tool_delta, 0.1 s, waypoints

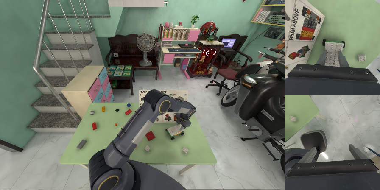R 502 489 -33, 0 100 1, 87 1 -50, 110. L 296 704 394, 0 100 0, 39 0 -92, 38. Base. Camera 1504, 0 68 74, 100 0 0

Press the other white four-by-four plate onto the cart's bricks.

R500500500 L469476486500499501508 B500500500
